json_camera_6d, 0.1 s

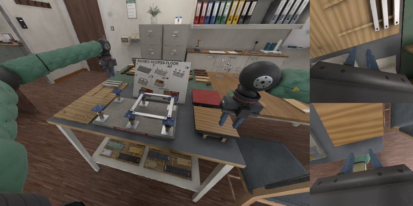R 308 88 434, 0 80 60, 97 15 -19, 42. L -344 -217 818, 0 81 59, 70 -42 57, 27. Base. Camera 453, 0 -80 -60
{"right": {"position": [0.308, 0.088, 0.434], "rotation": [0.241, -0.583, 0.776, 0.970, 0.145, -0.193], "gripper": 0.042}, "left": {"position": [-0.344, -0.217, 0.818], "rotation": [-0.712, -0.414, 0.567, 0.702, -0.424, 0.572], "gripper": 0.027}, "base": [0.000, 0.000, 0.000]}

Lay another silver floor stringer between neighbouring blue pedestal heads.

{"right": {"position": [0.308, 0.088, 0.434], "rotation": [0.242, -0.582, 0.776, 0.970, 0.147, -0.192], "gripper": 0.042}, "left": {"position": [-0.380, -0.237, 0.856], "rotation": [-0.808, -0.352, 0.472, 0.589, -0.485, 0.646], "gripper": 0.027}, "base": [0.000, 0.000, 0.000]}
